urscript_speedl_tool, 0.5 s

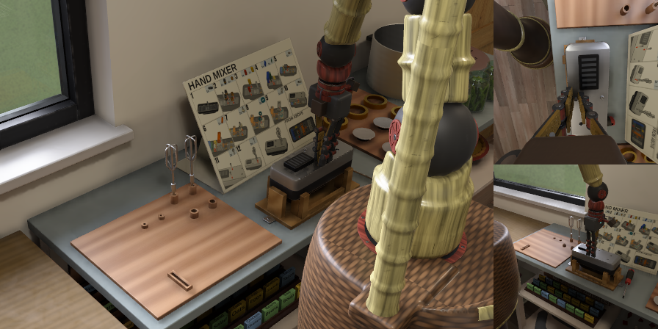R 224 892 1417, -1 100 0, -70 0 71, 13. Base. Camera 1038, 2 55 84, 100 -5 0

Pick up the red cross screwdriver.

speedl(in_tool([-0.001, 0.000, 0.000, 0.00, 0.00, 0.00]), a=5)
rq_move(228)
set_base([0.000, 0.000, 0.000])
